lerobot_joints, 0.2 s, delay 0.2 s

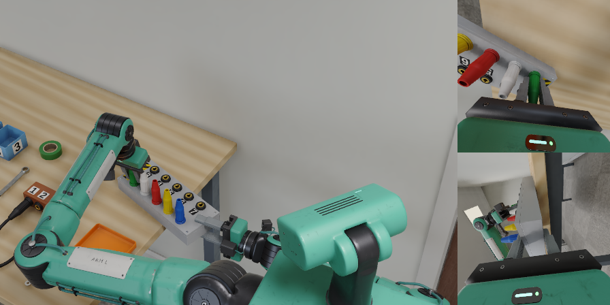R joints 52 -18 -89 66 -5 4 -33, 416 473 22, 1 100 -1, 0 -1 -100, 40. L joints -31 77 41 94 81 -84 -5, 465 691 65, 26 -1 -96, 1 100 -1, 21. Torso joints 523. Camera -701 -144 1438, 66 32 -68, 43 -90 0
{"right_j1.pos": 52.4, "right_j2.pos": -18.5, "right_j3.pos": -89.2, "right_j4.pos": 66.3, "right_j5.pos": -4.8, "right_j6.pos": 4.4, "right_j7.pos": -33.2, "right_grip.pos": 36, "left_j1.pos": -31.3, "left_j2.pos": 77.3, "left_j3.pos": 41.1, "left_j4.pos": 94.3, "left_j5.pos": 81.1, "left_j6.pos": -84.4, "left_j7.pos": -4.7, "left_grip.pos": 19, "t1.pos": 522.7}

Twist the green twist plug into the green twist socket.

{"right_j1.pos": 51.8, "right_j2.pos": -18.6, "right_j3.pos": -88.7, "right_j4.pos": 65.9, "right_j5.pos": -5.2, "right_j6.pos": 5.2, "right_j7.pos": -33.8, "right_grip.pos": 27, "left_j1.pos": -30.4, "left_j2.pos": 79.1, "left_j3.pos": 38.9, "left_j4.pos": 89.2, "left_j5.pos": 89.5, "left_j6.pos": -85.4, "left_j7.pos": -35.0, "left_grip.pos": 0, "t1.pos": 523.9}
